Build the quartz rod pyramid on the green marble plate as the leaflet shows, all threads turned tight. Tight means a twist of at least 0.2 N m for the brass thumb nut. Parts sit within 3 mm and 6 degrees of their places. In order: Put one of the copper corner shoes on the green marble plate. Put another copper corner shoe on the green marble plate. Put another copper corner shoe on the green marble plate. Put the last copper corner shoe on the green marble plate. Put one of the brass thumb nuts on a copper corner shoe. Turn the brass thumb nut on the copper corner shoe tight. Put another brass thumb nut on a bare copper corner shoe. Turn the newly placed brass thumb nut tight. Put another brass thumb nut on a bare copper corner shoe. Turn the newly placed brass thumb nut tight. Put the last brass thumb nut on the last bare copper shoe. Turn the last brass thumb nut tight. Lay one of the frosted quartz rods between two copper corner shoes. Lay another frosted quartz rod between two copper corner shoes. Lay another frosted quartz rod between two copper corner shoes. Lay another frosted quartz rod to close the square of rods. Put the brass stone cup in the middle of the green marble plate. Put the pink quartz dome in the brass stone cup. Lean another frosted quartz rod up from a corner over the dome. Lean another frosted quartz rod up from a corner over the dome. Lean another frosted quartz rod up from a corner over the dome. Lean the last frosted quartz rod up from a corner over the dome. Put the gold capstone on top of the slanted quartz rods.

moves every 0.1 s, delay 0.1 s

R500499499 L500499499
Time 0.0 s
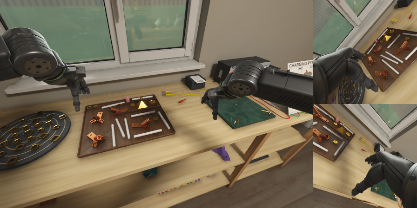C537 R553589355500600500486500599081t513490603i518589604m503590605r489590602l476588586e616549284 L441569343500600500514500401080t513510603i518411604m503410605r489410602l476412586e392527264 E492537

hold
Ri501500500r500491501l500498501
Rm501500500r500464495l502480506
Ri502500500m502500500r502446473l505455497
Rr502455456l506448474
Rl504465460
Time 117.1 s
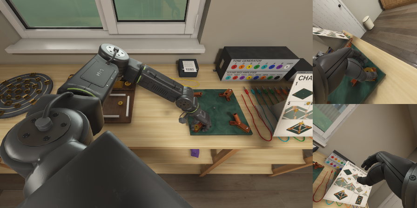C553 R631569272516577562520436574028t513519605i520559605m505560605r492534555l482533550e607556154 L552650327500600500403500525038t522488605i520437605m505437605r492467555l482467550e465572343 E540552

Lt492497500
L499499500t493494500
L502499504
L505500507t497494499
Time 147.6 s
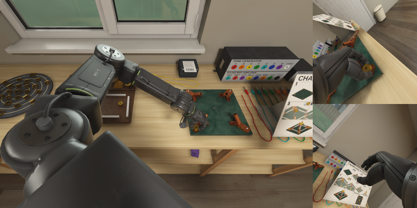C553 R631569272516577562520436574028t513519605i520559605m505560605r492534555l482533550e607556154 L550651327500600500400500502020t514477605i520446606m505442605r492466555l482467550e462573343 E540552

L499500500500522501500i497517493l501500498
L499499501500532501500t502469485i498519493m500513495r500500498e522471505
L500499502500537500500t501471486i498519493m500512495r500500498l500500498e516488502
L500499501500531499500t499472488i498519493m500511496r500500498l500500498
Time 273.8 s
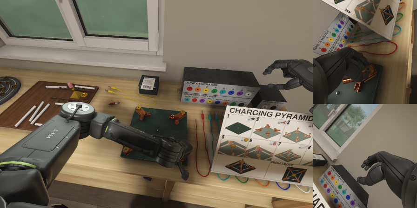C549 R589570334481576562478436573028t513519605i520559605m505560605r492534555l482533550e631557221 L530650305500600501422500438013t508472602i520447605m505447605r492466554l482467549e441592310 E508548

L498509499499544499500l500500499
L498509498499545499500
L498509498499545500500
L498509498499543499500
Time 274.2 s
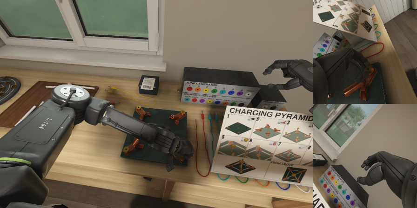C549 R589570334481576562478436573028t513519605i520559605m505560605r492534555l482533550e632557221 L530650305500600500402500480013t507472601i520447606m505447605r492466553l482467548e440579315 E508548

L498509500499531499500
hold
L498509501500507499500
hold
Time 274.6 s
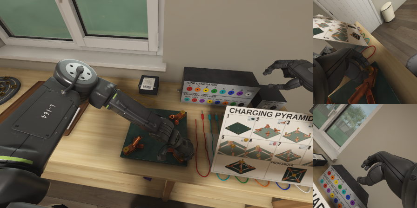C549 R589570334481576562478436573028t513519605i520559605m505560605r492534555l482533550e631557221 L530650305500600500401500513013t508473602i520448605m505448605r492466553l482467548e449561319 E508548

hold
hold
Lt505498501
L498509499499501500500t505501502i499501499m500500499l500500501
Lt504506503i500496500m500495501r500500502
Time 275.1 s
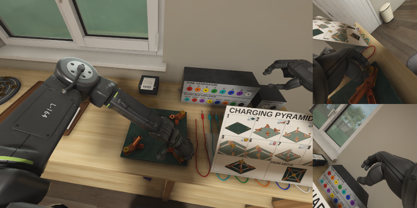C549 R589570334481576562478436573028t513519605i520559605m505560605r492534555l482533550e631557221 L530650305501600501401500514013t508473602i520447606m505448605r492466553l482467548e449561319 E508548

L498509498499498500500t504510503i500492500m500491501
L499510497499483500500t505511503i500492500m500491501l500500501
L498510497499465500500t506513503r500500501l500500501
L497510499500450500500t507514504m500498500r500500501
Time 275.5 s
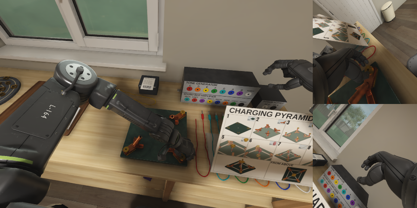C549 R589570334481576562478436573028t513519605i520559605m505560605r492534555l482533550e631557221 L530650304500600500400500507023t507475602i520439605m505439606r492466555l482467549e448563319 E508548

L496509502500441499500t508506504i500504500m500504500l500501501
L496509503501438498500t507502503i500505500m500506500e492572472
L497509502501440498500t506502503i500505500e505560474
L498509501501455498500t505502503i500505500m500506500e510542481
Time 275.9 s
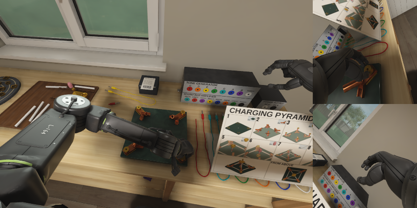C549 R589570334481576562478436573028t513519605i520559605m505560605r492534555l482533550e632557221 L530650305499600500417499445016t508472602i520443605m505443606r492466555l482467550e439590311 E508548

Li500505500
Lm500501499
L499510500500495499500t505500500i499503499m500504498
Lt505499500i499503499r500500499l500499499
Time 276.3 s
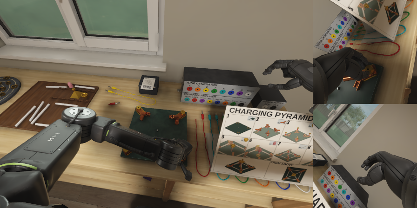C549 R589570334481576562478436573028t513519605i520559605m505560605r492534555l482533550e631557222 L530650305500600501431500427013t508471603i520446606m505445605r492466555l482468550e441595309 E508548

L499510499500501499500t505497500i499504499m500505499r500500498l501499498
L499510499500513499500
L499510499500526500500r500500498
L498510499500537500500l500500499e487476510
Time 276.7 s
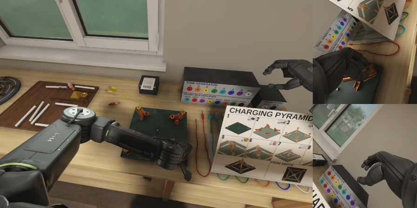C549 R589570334481576562478436573028t513519605i520559605m505560605r492534555l482533550e632557222 L530650305500600501428501431012t508472602i520446605m505447605r492466554l483467548e441595309 E508548

L498510499499542500500e490469513
L498510499499544500500e496463515
L499510499499545500500e506458516
L499510499499545499500e518449517
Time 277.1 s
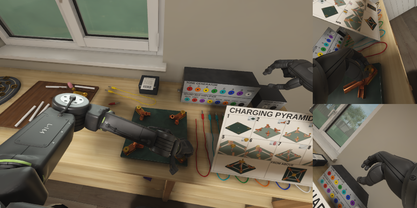C549 R589570334481576562478436573028t513519605i520559605m505560605r492534555l482533550e632557221 L530650305499600501405500468012t508472602i520446605m505446605r492466553l482467547e438585313 E508548

L499510499499543499500
L498509500499531499500
hold
Lr500499499
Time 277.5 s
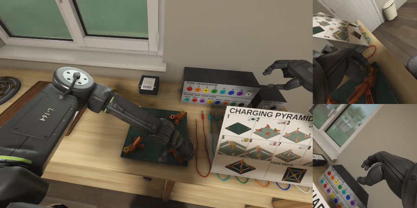C549 R589570334481576562478436573028t513519605i520559605m505560605r492534555l482533550e631557221 L530650305500600500401500512012t508472602i519447605m505447605r492466553l482467547e446565318 E508548

hold
L498510500
hold
hold
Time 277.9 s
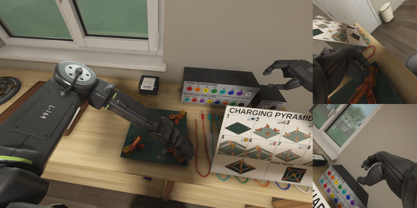C549 R589570334481576562478436573028t513519605i520559605m505560605r492534555l482533550e631557221 L530650305500600500401500513012t508472603i520447605m505447605r492465552l482467547e447564319 E508548

L498510500500501499500t505497500i500503499
Lt504500501i500500499m500501499r500500501
Lt504506502i500495500m500496500r500500502l500500501
L499510498499498500500t503511502i500492500m500492500r500501503
L499510497499483500500t504512502m500491500l500500501
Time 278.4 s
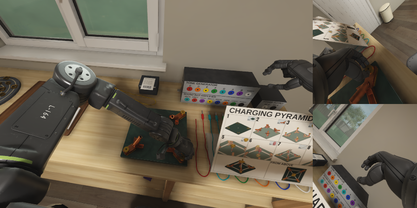C549 R589570334481576562478436573028t513519605i520559605m505560605r492534555l482533550e632557221 L530650305501600501401500514014t509472602i520444605m505445605r492466553l482467548e447564319 E508548

L499510497499465500500t504514503m500494500l500500501
L497510499499449500500t506515503m500498500l500500501e465580477
L496509501500441499500t507507503i500503500m500503500l500501502e478577473
L497509502501438498500t506503503i500505500m500505500e495568473
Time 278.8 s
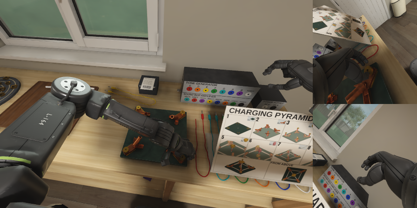C549 R589570334481577561478436573028t513519605i520559605m505560605r492534555l482533550e631557221 L530650304499600500401499489023t507474601i520439605m505438605r492466555l482467549e440577316 E508548

L497508501501440498500t506503503e507559474
L498508500501455498500i500505500m500505500e510543480
Li500505500m500505500e507527487
Lt505504503
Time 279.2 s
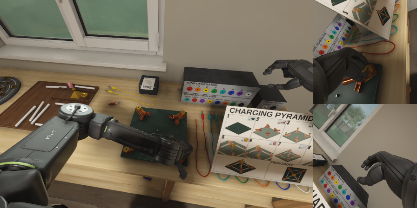C549 R589570334481576562478436573028t513519605i520559605m505560605r492534555l482533550e632557221 L530650305499600500425499434015t508471601i520444605m505443605r492466555l482468550e440594309 E508548

Li499500500m500501500
L499509499500498499500t505503503i500499500m500499500
L499509499500501499500t505502503
L499509499500513499500t505504503i500501500m500501500
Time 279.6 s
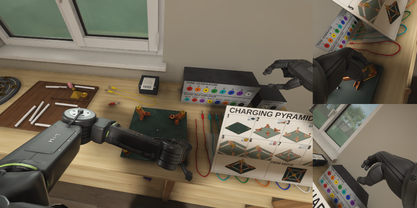C549 R589570334481576562478436573028t513519605i520559605m505560605r492534555l482533550e631557222 L530650305500600501432500427014t508471602i520445606m505445605r492466555l482468550e441596308 E508548

L499510499500526500500t505498500i499506498m500506498l500499499
L499510500500537500500r500500498l501499498e487476510
L499510500499542500500e490469513
L498510500499544499500t505498501l500500498e496462515
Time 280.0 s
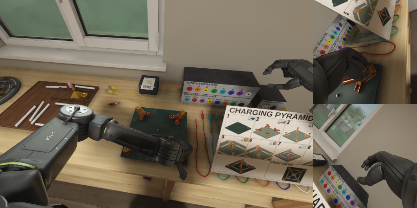C549 R589570334481576562478436573028t513519605i520559605m505560605r492534555l482533550e632557222 L530650305500600501418500442012t508472602i520447605m505446605r492466555l482467550e439592310 E508548

L498510499499545499500i500504500
L498510499499545499500
L498510499499543499500
L498509501499531499500
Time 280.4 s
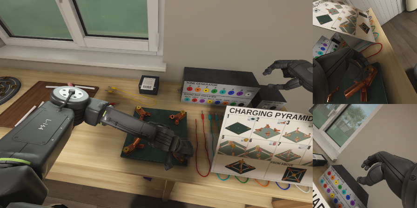C549 R589570334481576562478436573028t513519605i520559605m505560605r492534555l482533550e632557221 L530650305500600501401500486012t507472602i520447605m505446605r492466553l482467548e440578316 E508548

Lm500504499
Lr499499499
hold
L498510500
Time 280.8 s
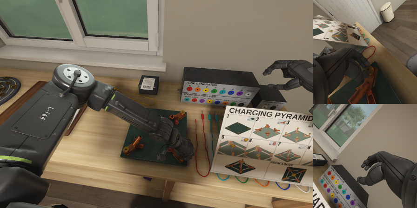C549 R589570334481576562478436573028t513519605i520559605m505560605r492534555l482533550e631557221 L530650305500600500401500513012t508472603i520448605m505447605r492466553l482467548e446565319 E508548

Li499503499
Lt505497500
L498510500500501500500t504500500i499500499m500501499r500500501
Lt504506502i500495500m500495500r500500502l501500501
Lt504510502i500491500m500492500r500501503
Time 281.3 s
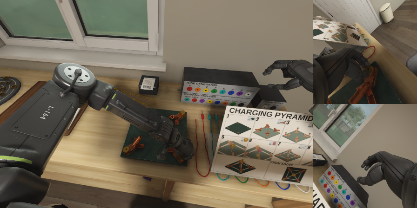C549 R589570334481576562478436573028t513519605i520559605m505560605r492534555l482533550e631557222 L530650305500600500401500514012t509472602i520447605m505447605r491466552l482467548e447565319 E508548

L499509499499498500500t504512503i500492500m500491501r500500502l500500501
L499510497499483500500t504514503m500495500l500500502
L498510497499465500500t505515503m500498500r500500501
L497510498500449499500t506516503
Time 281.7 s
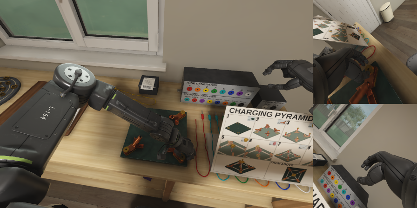C549 R589570334481576562478436573028t513519605i520559605m505560605r492534555l482533550e631557221 L530650305500600501401500511023t509474602i520439605m505438605r491466555l482467549e446566318 E508548

L496509501500441498500t507508504i500502500m500502500e478577472
L496509502501438498500t505509503i500508500m500508500e494568473
L497509502501440498500t504505503i500501500m500501500e507557475
L498509501501455498500t504493500i499506499m500506498r500500498l500500498e510542481
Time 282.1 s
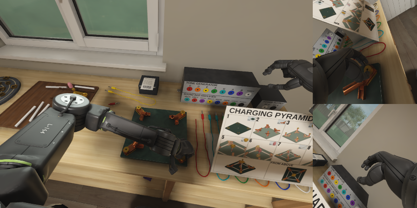C549 R589570334481576562478436573028t513519605i520559605m505560605r492534555l482533550e632557221 L530650305499600500413499451018t510473601i520442605m505442605r491466556l482467550e439591311 E508548

Lt505481494i498511496m499511495
Lt506473489i498516495m499516494r500500497l501500498
Ll501499498
Lt507474488r500500498
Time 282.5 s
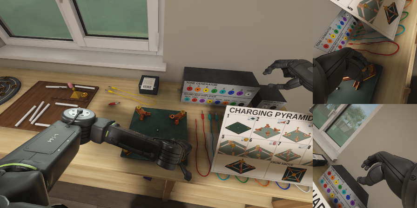C549 R589570334481576562478436573028t513519605i520559605m505560605r492534555l482533550e632557222 L530650305500600501431500428012t510471601i519447604m505445604r491466554l482467548e441596308 E508548

L499509501500501500500r500500498l500500498
L499509501500513500500r500500498l500500498
L499509501500526500500t507475488m500512495r500500498
L499509501499537500500t507476489i499509497m500511495r500500498l500500498
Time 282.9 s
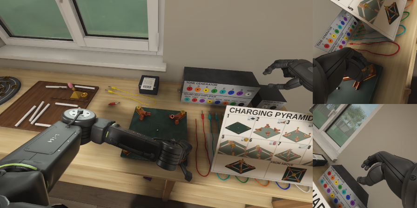C549 R589570334481576562478436573028t513519605i520559605m505560605r492534555l482533550e631557222 L530650305500600501430501429011t509471602i519448604m504446604r492466551l482466546e441596308 E508548

L499509501499542500500e490468513
L499509500499544500500t507478490i499508497m500510496r500499498l500499498e497462516
L499510500500544500500t506478491e506457517
L499510500500545499500t507479491i499507497m500509496e516450518
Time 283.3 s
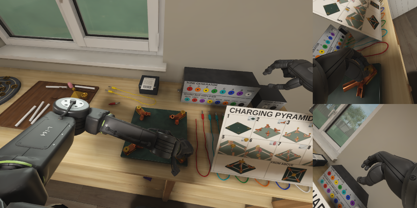C549 R589570334481576562478436573028t513519605i520559605m505560605r492534555l482533550e632557222 L530650305500600500407500463011t509471602i519448604m505446603r492466549l482466544e438587312 E508548

L499509500500542499500i499507498r500499499l500499499e530443517
L499509501500531499500e529455512
L499509502
hold
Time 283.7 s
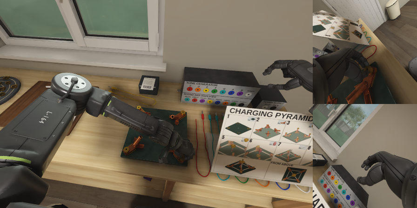C549 R589570334481577562478436573028t513519605i520559605m505560605r492534555l482533550e632557221 L530650304500600500400500507011t507471602i519449603m505446603r492465548l481465543e444569318 E508548

Lr500499499
hold
hold
L499509501499501500500t507480493i499506498m500509497
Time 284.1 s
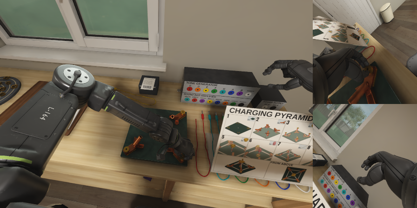C549 R589570334481576562478436573028t513519605i520559605m505560605r492534555l482533550e632557222 L530650305501600500401501513011t508471602i519449604m505446603r492464547l481465543e446566319 E508548

Lt506487496i499502499m500505498r500501501l500500501
Lt505501501i500495501m500498501r500502505l501502504
L500509500500498500500t504511503i501490502m500493502l501503505
L500510498500483501500t504513503i501489502m500492502l501502505
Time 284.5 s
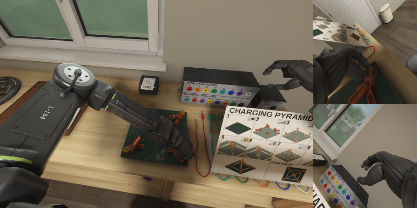C549 R589570334481576562478436573028t513519605i520559605m505560605r492534555l482533550e632557222 L530650305501600500401501514011t509471602i519448603m505445603r492466550l482466545e447565319 E508548

L500510498500465501500t505515503i501488502
L498510499499450500500t506516503i500496500r500500502l500500502
L497509501500441499500t506509503i500503500m500503500r500500504l500500502e479577472
L496509502501438498500t506507503i500511500m500505500e494568472
